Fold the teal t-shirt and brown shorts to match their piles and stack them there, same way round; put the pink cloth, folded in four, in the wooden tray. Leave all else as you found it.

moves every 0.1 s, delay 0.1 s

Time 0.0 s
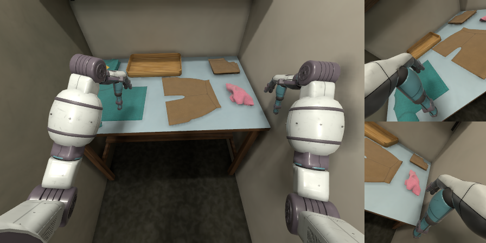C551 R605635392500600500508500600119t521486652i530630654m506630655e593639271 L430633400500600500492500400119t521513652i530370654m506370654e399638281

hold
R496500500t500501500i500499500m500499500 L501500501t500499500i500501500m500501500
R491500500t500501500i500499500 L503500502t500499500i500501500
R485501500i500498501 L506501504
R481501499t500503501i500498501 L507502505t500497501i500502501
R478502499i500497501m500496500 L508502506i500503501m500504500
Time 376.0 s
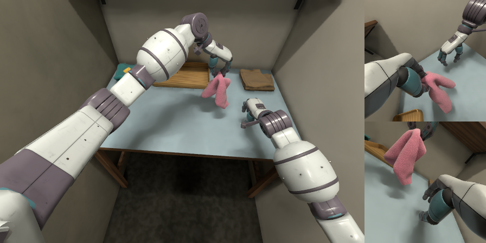C551 R580657386503594534509466594040t521528653i530589655m505589654e615639237 L543616417505599510400506494000t521452652i529431655m505434653e440593336

hold
hold
hold
L498500496
L495500491499500500500
L493501488
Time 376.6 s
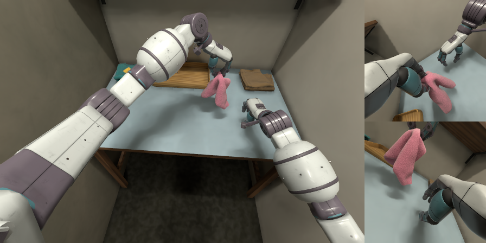C551 R580657386503594534509466594040t521528653i530589655m505589654e615639237 L543616417505599510400506494000t521452652i529431655m505434653e439593336

L492500487499499500500
L492500486
L491501485
L490503483498500500500
L489503483
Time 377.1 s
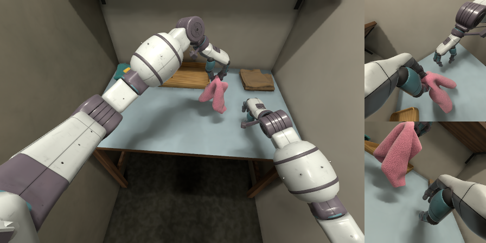C551 R580657386503594534509466594040t521528653i530589655m505589654e615639237 L538616409505599509400506493000t521452652i529431654m505434653e433598333

L488503482498499500500
L488504481498499500500
L488504482498499500500
L488505482
L487506482498499500500
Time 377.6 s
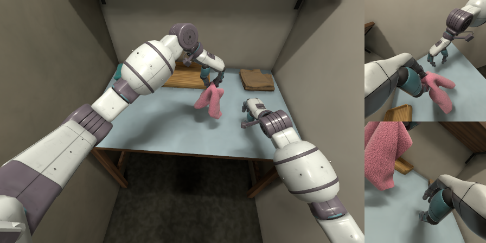C551 R580657386503594534509466594040t521528653i530589655m505589654e615639237 L532619399505600506401506491000t521452652i529431654m505434653e422604327

L487507482
L486508482498499500500
L486508482497499500500
L486509483497499500500
L487510485
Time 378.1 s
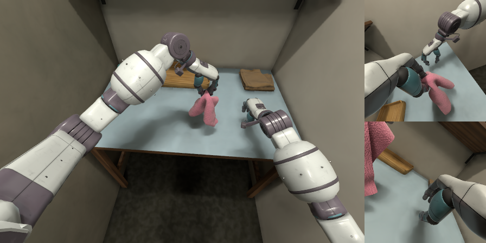C551 R580657386503594534509466594040t521528653i530589655m505589654e615639237 L524622389505600503401505489000t521452652i529431654m505434653e413609321

L486512485498499500500
L485513486
L485517486499499500500
L485522487499498500500
L486526489
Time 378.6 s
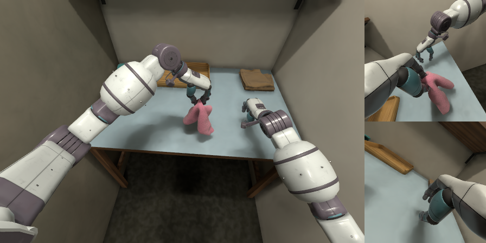C551 R580657386503594534509466594040t521528653i530589655m505589654e615639237 L516630381505600501401505487000t521452652i529431654m505434653e404615313

L488526492499499500500
L492525497499499500500
L494524503499499500500
L497522511
L499521517498500500500
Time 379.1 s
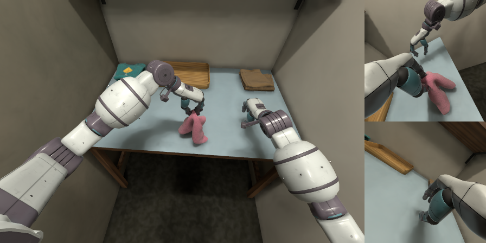C551 R580657386503594534509466594040t521528653i530589655m505589654e615639237 L511642379505600500401505485000t521452652i529431654m505434653e401618308

L500520523498500500500
L500519526498500499500
L500518525498500499500
L500517524
L500516523499500500500
